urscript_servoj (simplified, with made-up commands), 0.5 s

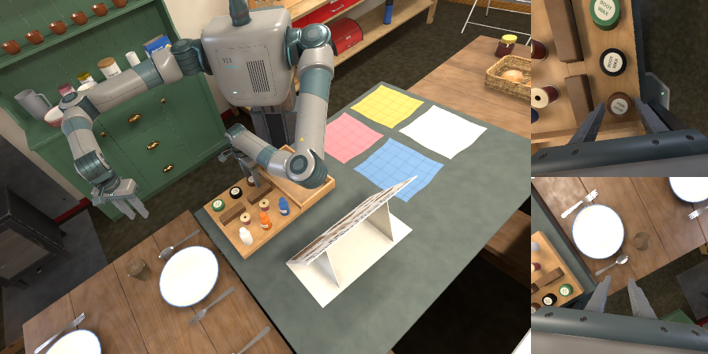R joints 87 54 -90 102 -93 88 -144, 604 -346 218, 1 0 -100, 19 -98 0, 41. L joints 68 5 -110 128 59 -88 88, 285 -39 44, 0 0 -100, -64 -77 0, 70. Torso joints 792. Base. Camera 1026 367 985, -60 -28 -75, -21 96 -19
right: servoj([1.5192, 0.9507, -1.5713, 1.7752, -1.6172, 1.5298, -2.5064])
right: rq_move(174)
left: servoj([1.1857, 0.0849, -1.9188, 2.2306, 1.0379, -1.5299, 1.5299])
left: rq_move(116)
set_torso([0.792])
set_base([0.000, 0.000, 0.0000])

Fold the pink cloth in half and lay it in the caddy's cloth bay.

right: servoj([1.5192, 0.9472, -1.5709, 1.7832, -1.6163, 1.5307, -2.4776])
left: servoj([1.2690, 0.0833, -1.8248, 2.3099, 1.1641, -1.5789, 1.5597])
set_base([0.000, 0.000, 0.0001])
